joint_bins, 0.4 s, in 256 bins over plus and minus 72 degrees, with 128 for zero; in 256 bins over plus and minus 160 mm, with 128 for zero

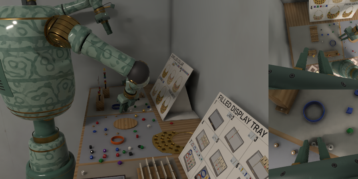R joints 48 46 -83 96 -117 51 -55, 392 -145 18, 5 49 -87, 99 -10 0, 23. L joints 99 33 -79 81 -113 99 -41, 557 124 408, 19 -34 -92, -86 -50 0, 26. Torso joints 454. Base. Camera -505 -1140 591, 67 67 -32, 70 -71 -4

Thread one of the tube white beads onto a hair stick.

128 128 128 128 128 128 128 21 128 128 128 128 128 128 128 61 128 128 128 128
